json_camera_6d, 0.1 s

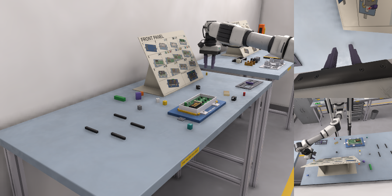R 364 -187 1569, 2 95 32, -79 -18 59, 32. Base. Camera 416, 0 -94 -34
{"arm": {"position": [0.364, -0.187, 1.569], "rotation": [-0.612, 0.264, -0.745, -0.790, -0.179, 0.586], "gripper": 0.032}, "base": [0.000, 0.000, 0.000]}

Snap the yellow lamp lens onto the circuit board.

{"arm": {"position": [0.360, -0.189, 1.602], "rotation": [-0.612, 0.265, -0.745, -0.790, -0.181, 0.585], "gripper": 0.032}, "base": [0.000, 0.000, 0.000]}
